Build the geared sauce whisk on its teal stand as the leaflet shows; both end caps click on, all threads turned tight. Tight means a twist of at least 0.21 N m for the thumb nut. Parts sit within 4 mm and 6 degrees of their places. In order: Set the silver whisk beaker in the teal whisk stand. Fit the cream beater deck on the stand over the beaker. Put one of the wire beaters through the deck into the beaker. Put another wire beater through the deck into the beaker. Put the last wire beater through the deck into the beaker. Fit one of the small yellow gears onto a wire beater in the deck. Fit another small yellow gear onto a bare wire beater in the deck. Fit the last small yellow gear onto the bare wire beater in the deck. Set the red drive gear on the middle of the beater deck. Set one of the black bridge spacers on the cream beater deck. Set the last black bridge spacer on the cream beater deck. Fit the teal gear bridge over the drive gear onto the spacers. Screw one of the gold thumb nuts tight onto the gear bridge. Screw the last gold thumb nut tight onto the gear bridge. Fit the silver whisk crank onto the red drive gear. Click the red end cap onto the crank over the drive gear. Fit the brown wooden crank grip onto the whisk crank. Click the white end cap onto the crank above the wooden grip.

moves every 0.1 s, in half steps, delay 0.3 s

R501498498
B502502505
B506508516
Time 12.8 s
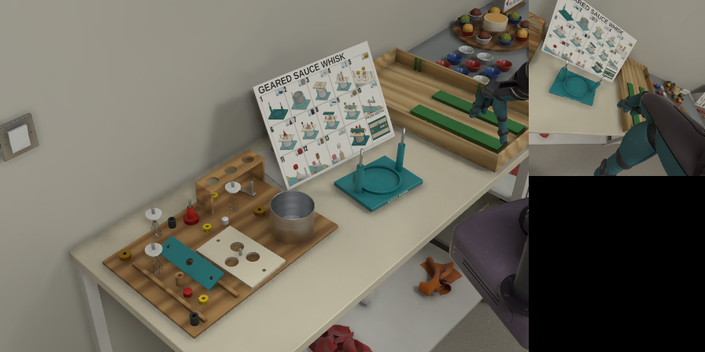C538 R628732588500600500467500594096t515488623i521606624m504606625r487607622l472604602e622609515

B511516532
B516523546
B520529558
B522533565
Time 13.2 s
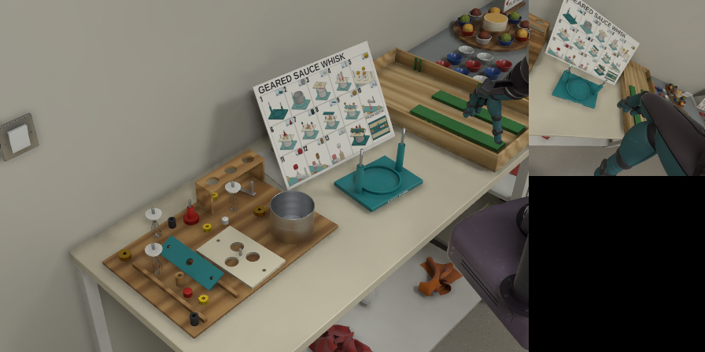C538 R623732588500600500464500593096t515488623i521606624m504606625r487607622l472604602e620609515

R500500497 B523534569
B522534568
B520532564
B518527555
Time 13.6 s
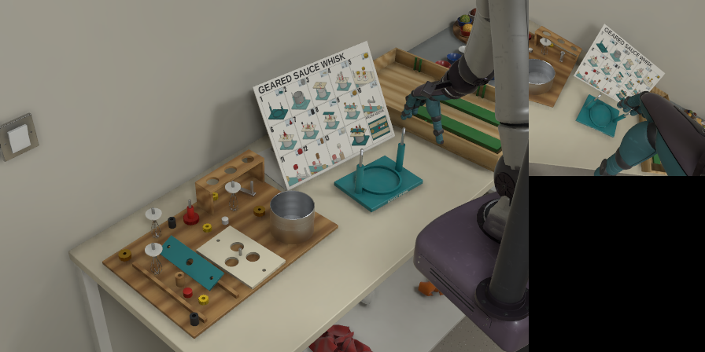C538 R585732587500600500447500585096t515488623i521606624m504606625r487607622l472604602e598609515

B514521543
B510514529
B504506513
hold
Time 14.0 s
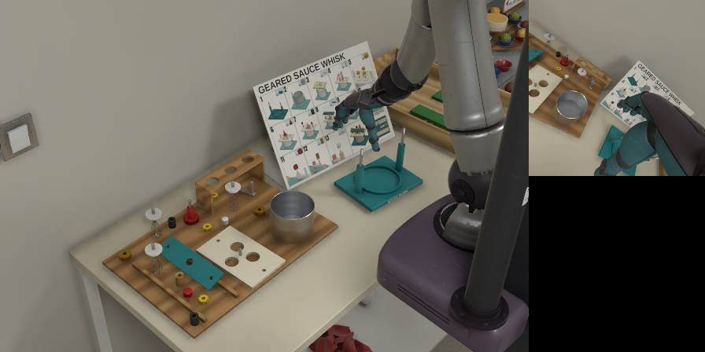C538 R546732577501600500431500573096t515488623i521606624m504606625r487607622l472604602e570609509

hold
hold
hold
hold
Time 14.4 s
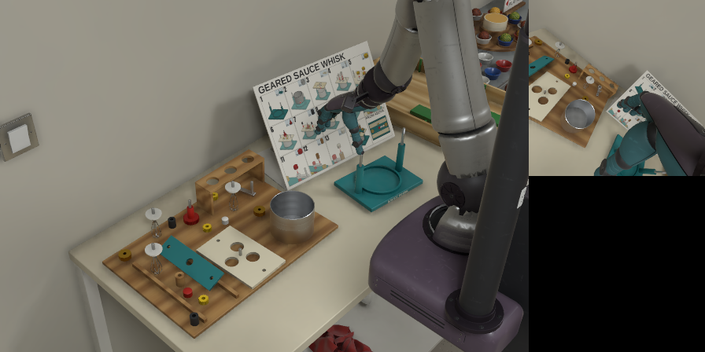C538 R542732576500600500430500571096t515488623i521606624m504606625r487607622l472604602e567609508

hold
hold
hold
R502504499
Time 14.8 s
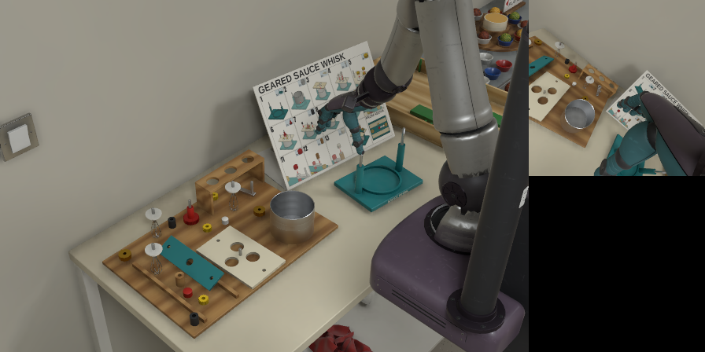C538 R542732576500600500430500571096t515488623i521606624m504606625r487607622l472604602e567609508

R502514499e500514500
R502526499e502528499
R503540498e501542497
R503550498e498548504
R502558499e493552508
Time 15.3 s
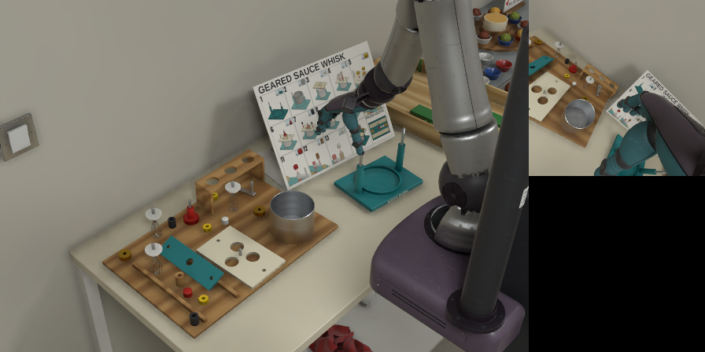C538 R542733576500600500430500571096t515488623i521606624m504606625r487607622l472604602e567610509

R502554499e497552506
R502552499e498550504
R502546499e500548500
R503546498e500548500
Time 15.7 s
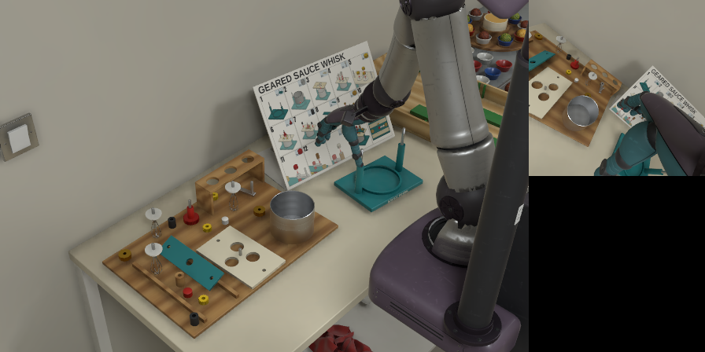C538 R542742576500600500430500571096t515488623i521606624m504606625r487607622l472604602e567618509

R502546499e500548500
R502546499e502548499
R502546499e502548499
R502546499e502548499
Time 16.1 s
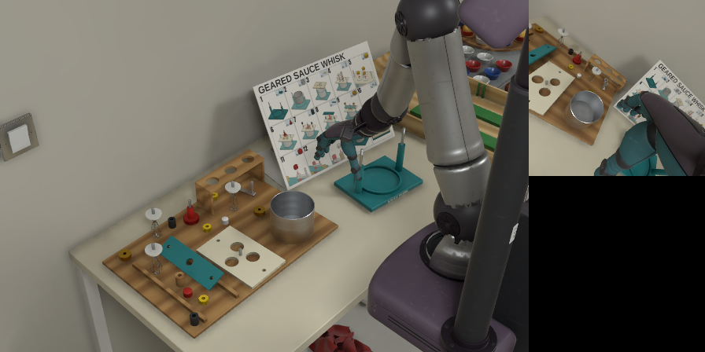C538 R542753576500600500430500571096t515488623i521606624m504606625r487607622l472604602e566629510

R503546498e499548498
R503548498e500548500
R502548499e500548500
R502546499e502548499
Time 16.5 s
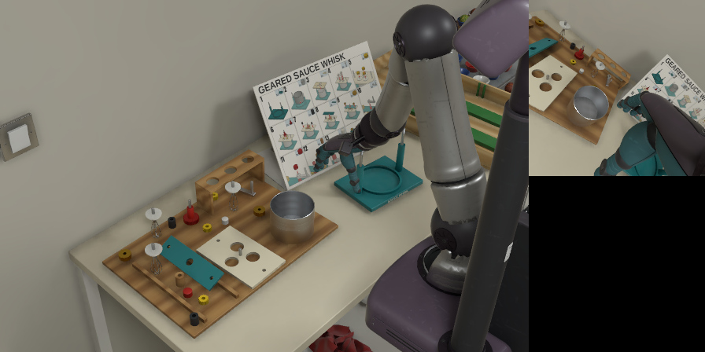C538 R542761576500600500430500571096t515488623i521606624m504606625r487607622l472604602e566636510

R502544499e501548497
R502542499e502546496
R502538499e505544493
R502526499e507534492
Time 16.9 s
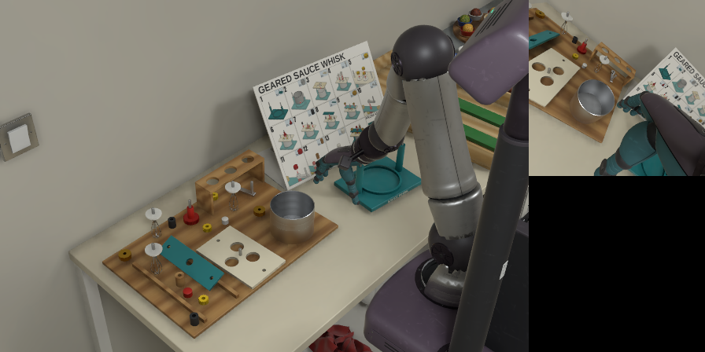C538 R542771576500600500430500571096t515488623i521606624m504606625r487607622l472604602e566647510

Re505518493
hold
R502500499
hold
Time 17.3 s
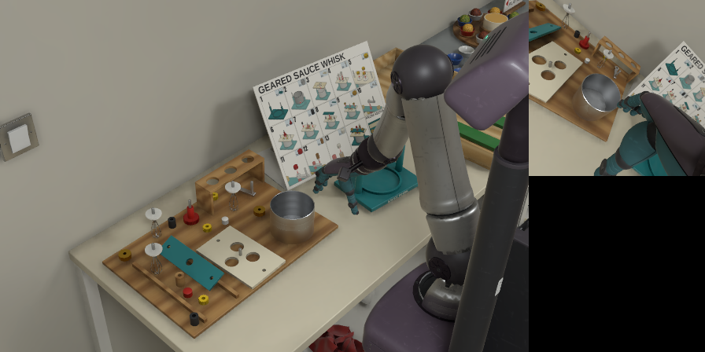C538 R542777576500600500430500571096t515488623i521606624m504606625r487607622l472604602e567653508

hold
E492498
E469492
E436483
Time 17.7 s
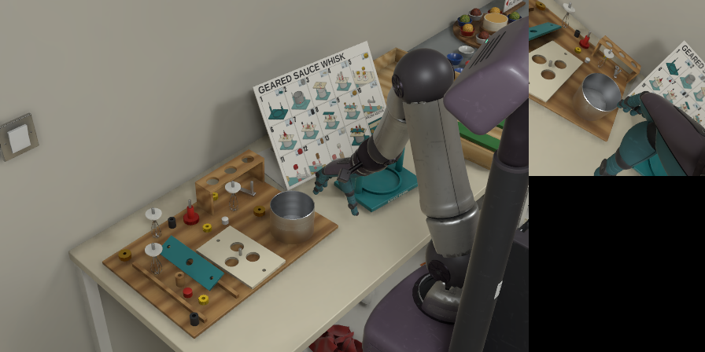C538 R542777576500600500430500571096t515488623i521606624m504606625r487607622l472604602e567654508

E404475
E385470
E383469
E399473
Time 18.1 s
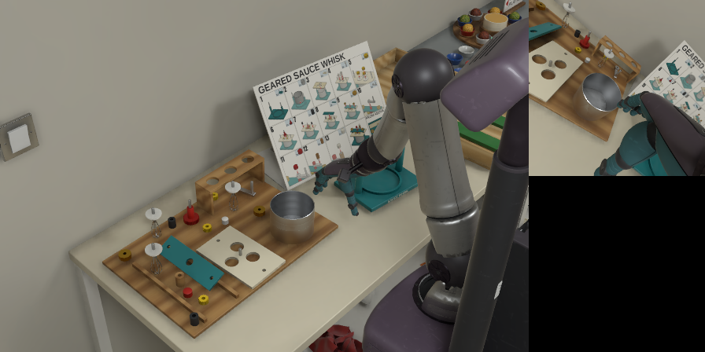C538 R542777576500600500430500571096t515488623i521606624m504606625r487607622l472604602e567654508

E430481
hold
hold
hold
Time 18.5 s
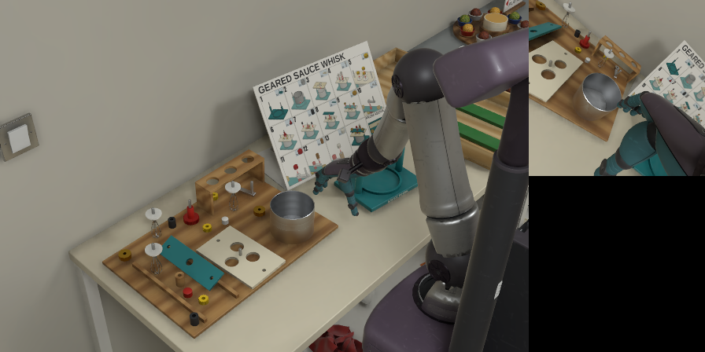C538 R542777576500600500430500571096t515488623i521606624m504606625r487607622l472604602e567654508

hold
hold
hold
hold
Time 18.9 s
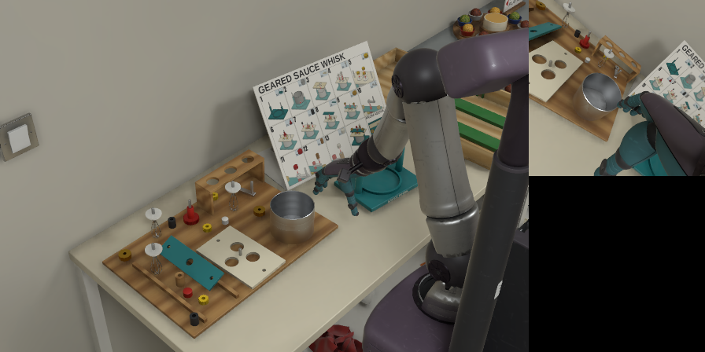C538 R542777576500600500430500571096t515488623i521606624m504606625r487607622l472604602e567654508

Rt500499499i500502499
Rt500492497i500509496m500505498r500502499
Rt498485492i500517490m500512493r500509495l499505497
Rt499481488i500520487m500520487r500516490l499511492
Rt500484488i500517487m500514489r500517488l498517485
Rt500490490i500510490m500510491l499513488
Rt501495495i500505494m500506494r500508493
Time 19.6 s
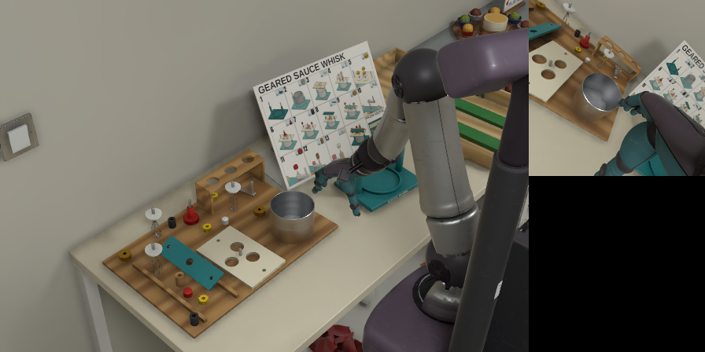C538 R542777576500600500430500571096t515480620i521612621m504612623r487610620l472606602e567654508

Rt501499497r500505495l499504495
Rt501501501i500498501m500500501r500501499l500501498
R503490499t500505504i500495504m500496504r500495504l502496505
R500474500i500495504m500495504r500496504
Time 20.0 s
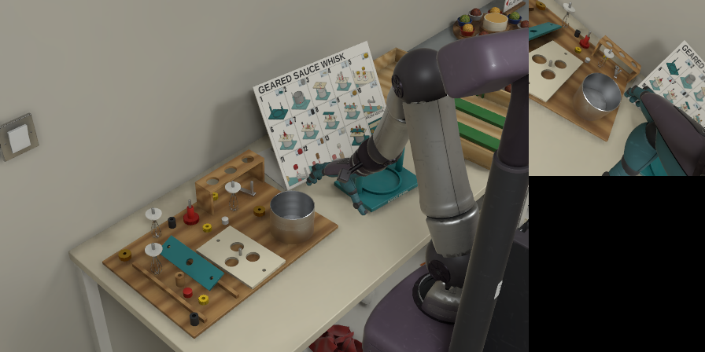C538 R542777576500600500430500571096t514464607i521629608m504628610r487627608l470622588e567654508

R481472506500502500500t500504504i500496504m500495504r500496504
R455486517500504500500t500503503i500496504m500495504r500496503
R424504527500508500500t500503503
R403516533500510500500t500503502
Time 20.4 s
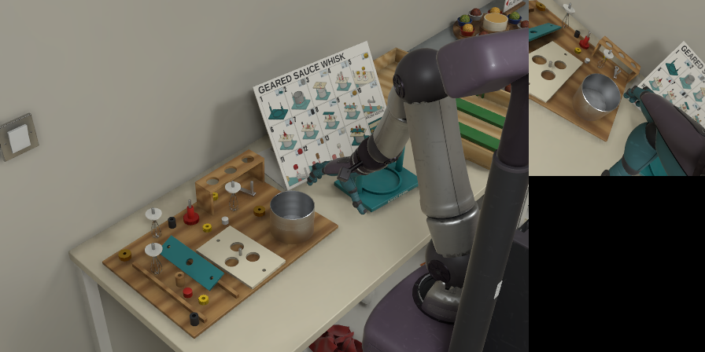C538 R542776576500600500430500571096t515467610i521625611m504626612r487626609l471619591e568653507

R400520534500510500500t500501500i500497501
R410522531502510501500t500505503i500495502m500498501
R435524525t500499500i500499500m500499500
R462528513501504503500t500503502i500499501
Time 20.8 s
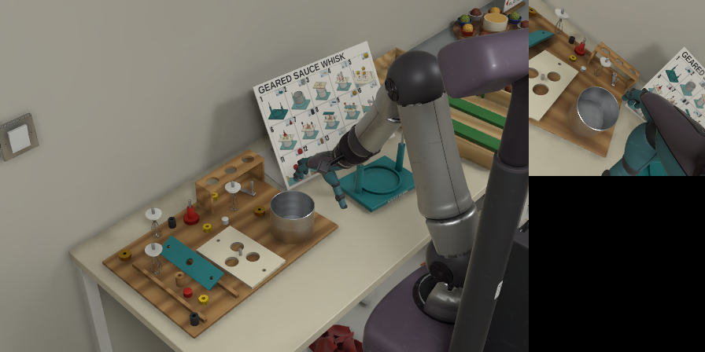C538 R528776582500600500433501575096t515472614i521621615m504621616r487622612l472618591e560657510

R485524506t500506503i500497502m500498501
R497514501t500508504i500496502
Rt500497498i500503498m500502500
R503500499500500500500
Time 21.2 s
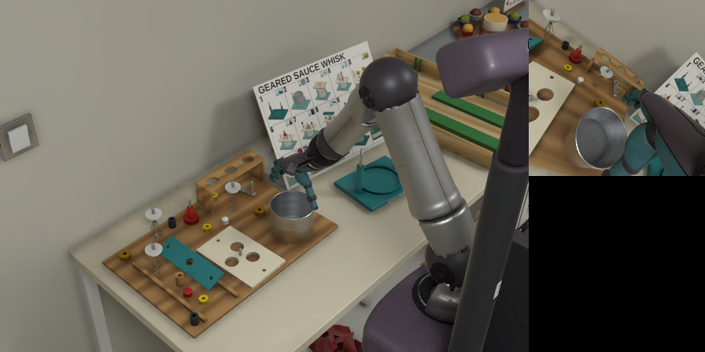C538 R516780586500600500436500577096t515473615i521619616m504620616r487622612l472618591e554660513

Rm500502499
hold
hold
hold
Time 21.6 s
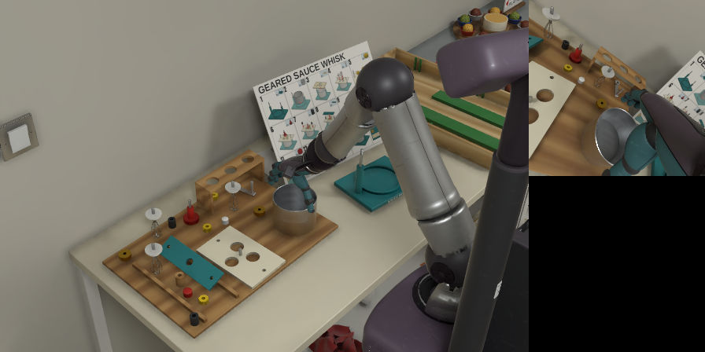C538 R516782586500600500437500577096t515474615i521620615m504621616r487622612l472618591e553661514

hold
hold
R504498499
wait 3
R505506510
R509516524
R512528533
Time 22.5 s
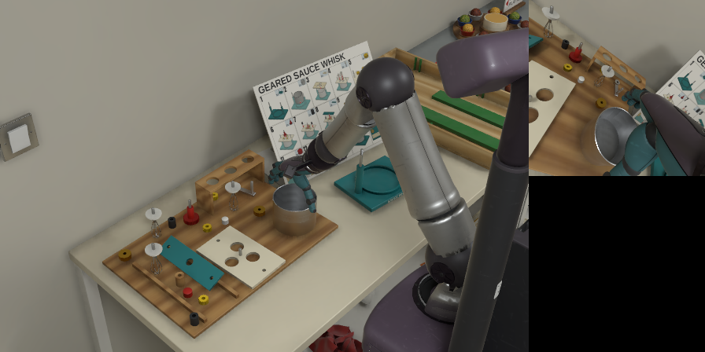C538 R516782586500600500437500577096t515473614i521620615m504621616r487622612l472618591e553661514

R512536533
R510540522
R505538510
R501524503
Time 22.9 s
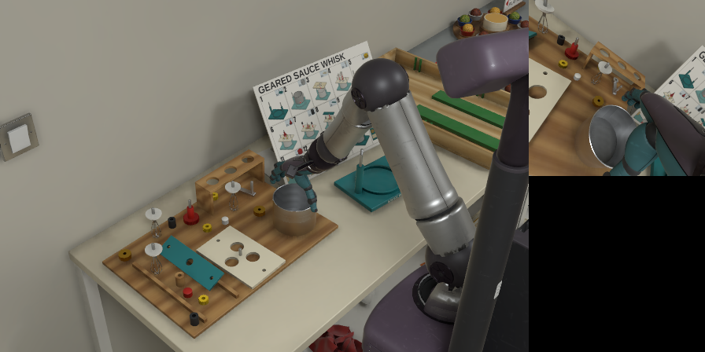C538 R518785590500600500436500577096t515473614i521620615m504621616r487622612l472618591e552664518

hold
hold
hold
R503500499t500505503i500496503m500495504r500496503l500496504
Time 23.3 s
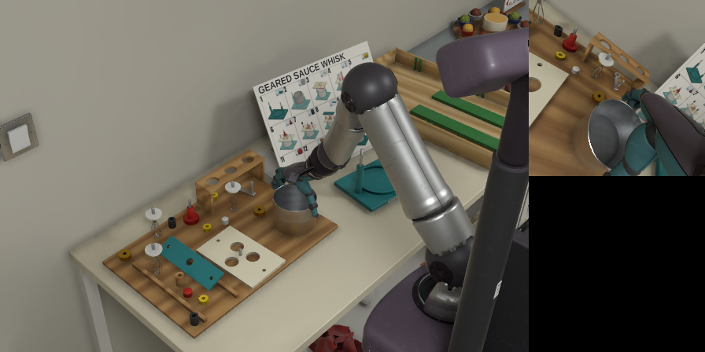C538 R518792593500600500436500577096t515473614i521620615m504621616r487622612l472618591e548668523

hold
Ri500496503m500495504r500496503l500496504
Ri500496503m500494503r500496503l500495504
Rt500501501i500496503m500494503r500496503l500495504
Rt500502501i500495503m500494503r500495503l500496503
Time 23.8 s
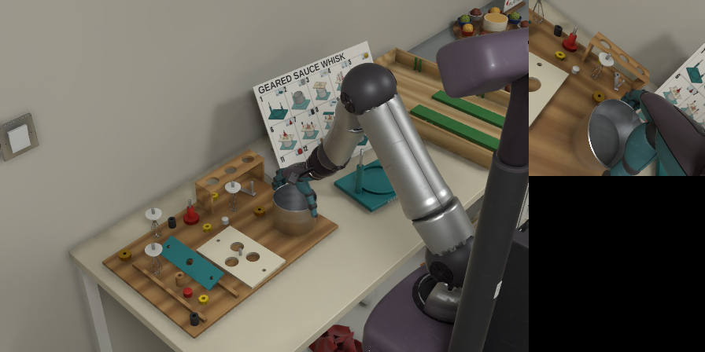C538 R518792593500600500437500577096t515477617i521617617m504617620r488618614l472614595e548669523

Rt500503502i500494503m500495503r500495503l500496503
Rt500503502i500494503m500495502r500495503l500493505
Rt500503502i500501500m500495502r500496503
Rt500505503m500495501r500495502
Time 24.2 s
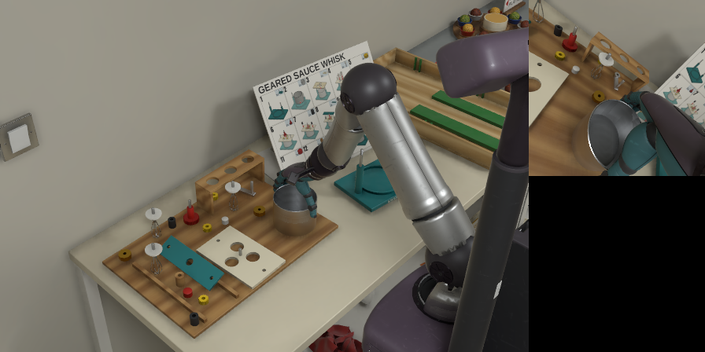C538 R518792593500600500437500577096t515479618i521613620m504611623r488614618l472609599e548669523

Rt500502501i500499501m500501500r500494501
Rt500508502i500494502m500499500
Rt500515503i500490503m500496500
Rt500518504i500489503m500494501
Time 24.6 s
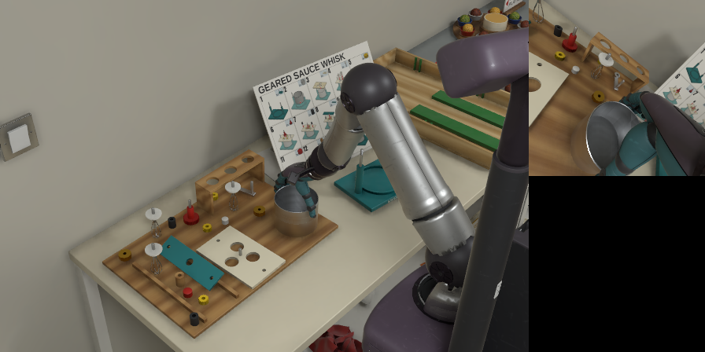C538 R518792593500600500437500577096t515481620i521611621m504607625r488608621l472602603e548669523

R503492499t499514503m500492501r500496501
R503478499r500495501
R502464501
R502456501
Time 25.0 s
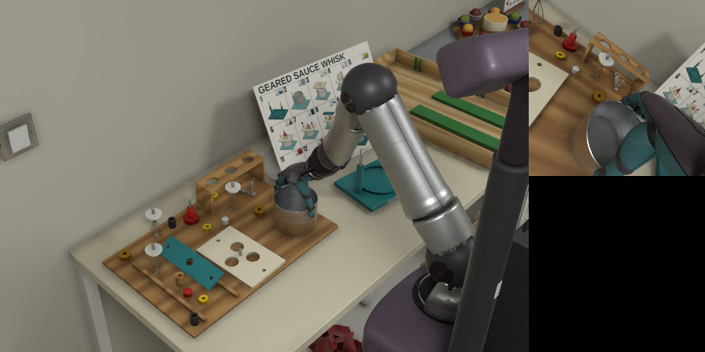C538 R518792592500600500437500577096t516486622i521610622m504608624r488605621l472602603e548668523

R502464501
R503478499
Rt498512502m501491501
hold
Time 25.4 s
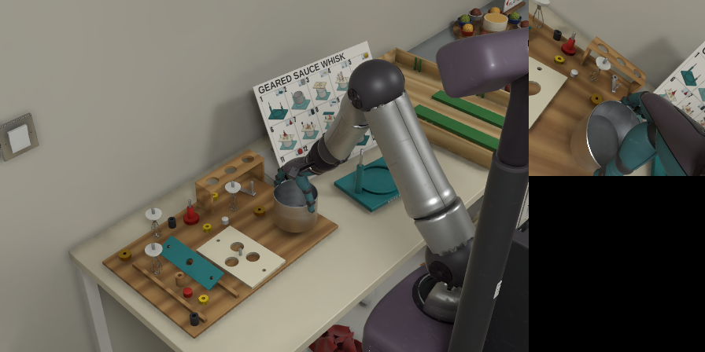C538 R518787593500600500436500577096t516486621i521609622m504608625r487604621l472602603e551665521

hold
R502482501
R504462501t497511502r501496501
R509438505
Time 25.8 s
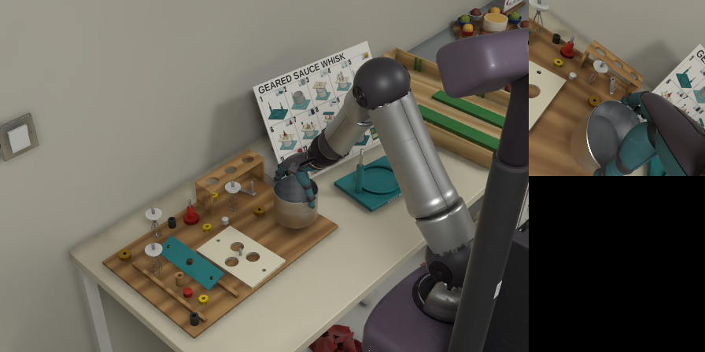C538 R518784592500600500437500577096t516487622i521609622m504608625r487604621l472602603e553664520

R522424511
R538420525500506500500
R557426538500512500500
R572432549500516500500
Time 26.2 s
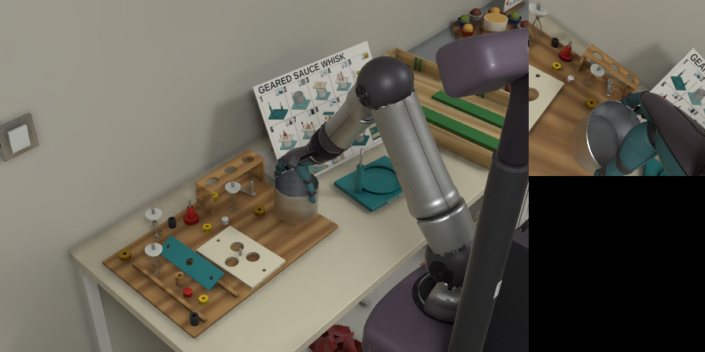C538 R519777593500600500436500577096t515486621i521609622m504608625r488604622l472602603e554661514

R582434557500516500500
R587434560500518500500
R589434561500516500500
R589436561500516500500
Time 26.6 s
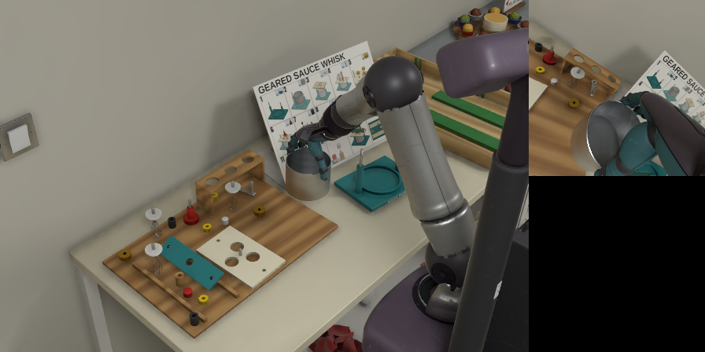C538 R528765599500600500441500581096t515486621i521609622m504608625r488604622l472602603e556658510

R589436561500516500500
R589436561500516500500e511504523
R590434559500518500500e514506528
R590438559500518500500
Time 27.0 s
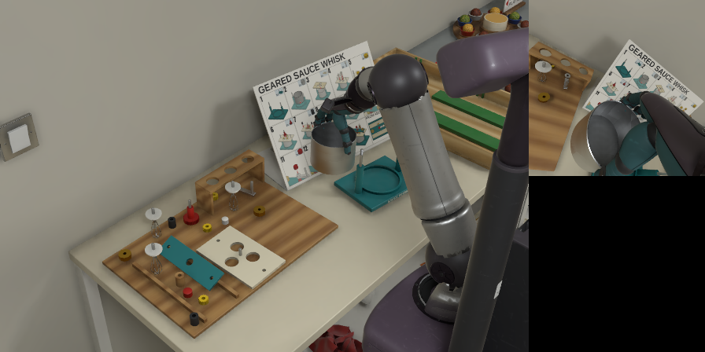C538 R544753610500600500450500587096t515486621i521609622m504608625r488604622l472602603e558658511

R589446561500520500500t498510502i499491503r501495501
R589476561501520498500
R586512558501516498500
R564558542502510501500
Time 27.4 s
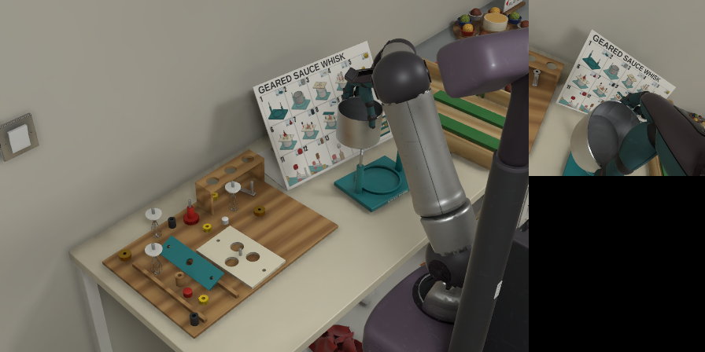C538 R563740623500600499461500592096t515486621i521609622m504608625r488604622l472602603e560660518

R540594526e513528555
R516614509e512528548
R506620500e508530547
R501620496e508532547
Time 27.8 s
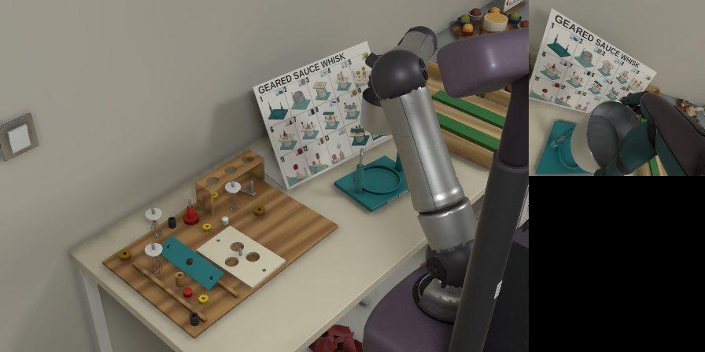C538 R576742632500600500470500595096t515486621i521609622m504608625r488603622l472602603e561664527

R501618496e510534547
R501606496e510534546
R501590496e510532539
R501564498e509526530
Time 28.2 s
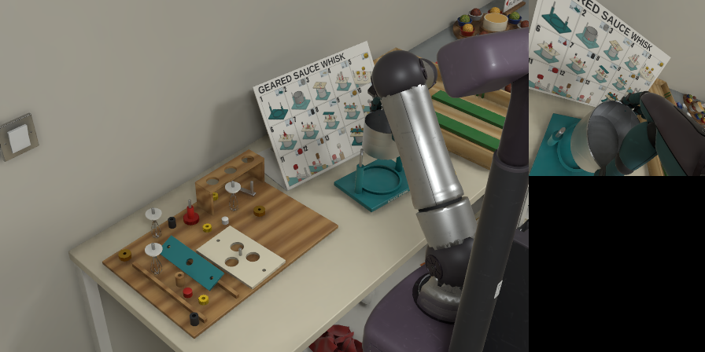C538 R578764633500600500470500595096t515486621i521609622m504608625r488603622l472602603e563670536

R501544498e508520521
R501522498e504510512
Re503504505
R501500498
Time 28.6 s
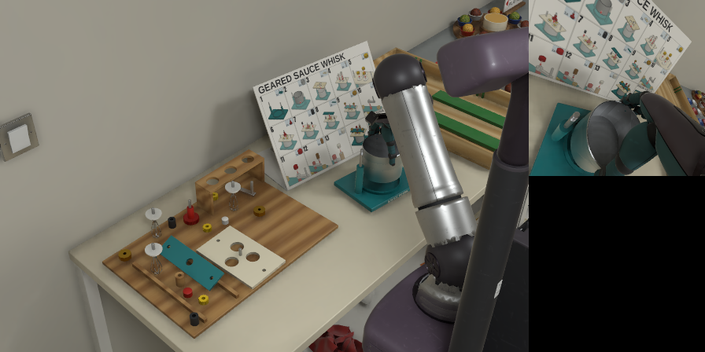C538 R578782633500600500470500595096t515486621i521609622m504608625r488603622l472602603e565676543

hold
Rt498509502i498491503m500490502
hold
hold
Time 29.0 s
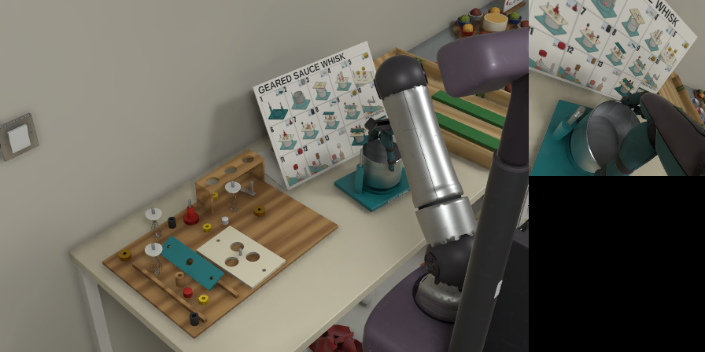C538 R578786633500600500470500595096t515486621i521609622m504608625r488603622l472602603e566677545

hold
hold
R499496496
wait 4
R500500500
